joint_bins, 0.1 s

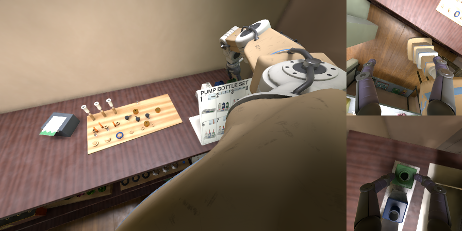R joints 77 66 -121 32 -58 3 -93, 233 -815 934, -16 -44 -88, -94 34 0, 42, tips 0 -29 146, 0 30 146. L joints 154 29 -133 97 -84 52 -131, 355 311 1280, 0 0 -100, 0 -100 0, 126, tips 0 75 146, 0 -74 147. Torso joints 607. Base. Head -48 53. Camera 65 -57 1468, 40 -44 -80, -74 -67 0

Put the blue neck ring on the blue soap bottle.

130 129 128 129 127 127 127 97 128 123 128 128 132 128 128 128 128 128 128 128 128 255 128 128 128 128 128 128 128 128 128 128 128 128
